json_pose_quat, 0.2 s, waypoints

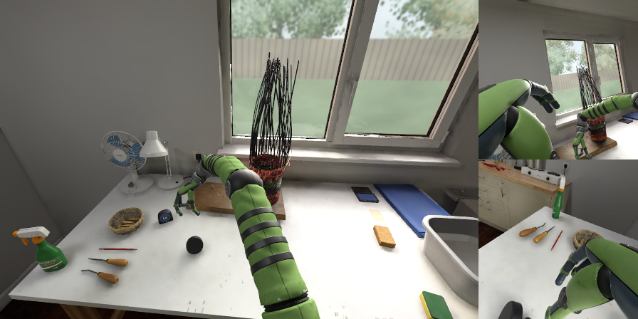R 744 -350 161, -25 17 -95, 61 79 -2, 40, tips 15 0 145, 15 76 144, 6 34 81. L 666 149 559, -14 -72 -68, -42 67 -61, 118, tips 15 27 141, 23 -110 144, 6 -110 144. Head -40 29. Camera 44 -59 840, 67 -56 -49, -64 -77 0
{"right": {"position": [0.744, -0.350, 0.161], "rotation": [0.150, -0.323, -0.934, -0.040], "gripper": 0.040, "thumb": [0.015, 0.000, 0.145], "index": [0.015, 0.076, 0.144], "middle": [0.006, 0.034, 0.081]}, "left": {"position": [0.666, 0.149, 0.559], "rotation": [0.152, 0.174, -0.900, 0.370], "gripper": 0.118, "thumb": [0.015, 0.027, 0.141], "index": [0.023, -0.110, 0.144], "middle": [0.006, -0.110, 0.144]}, "head": [-0.700, 0.506]}

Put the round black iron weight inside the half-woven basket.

{"right": {"position": [0.738, -0.358, 0.136], "rotation": [0.202, -0.249, -0.946, -0.043], "gripper": 0.035, "thumb": [0.015, 0.005, 0.146], "index": [0.015, 0.075, 0.144]}}
